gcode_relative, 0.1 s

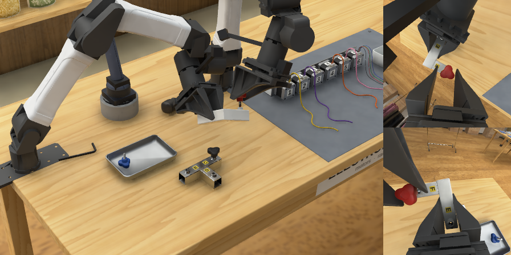R 323 63 145, 84 -30 -45, -14 -92 35, 25. L 326 124 178, 10 -48 -87, -12 87 -49, 40. Camera 1216 -700 986, -63 49 -60, 60 80 2

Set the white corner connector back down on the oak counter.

T1 G91 G1 X0.0 Y0.0 Z0.0 A0.0 B0.0 C0.0 S14.6
T2 G91 G1 X0.4 Y-0.4 Z-0.1 A4.9 B-2.6 C-6.2 S40.3
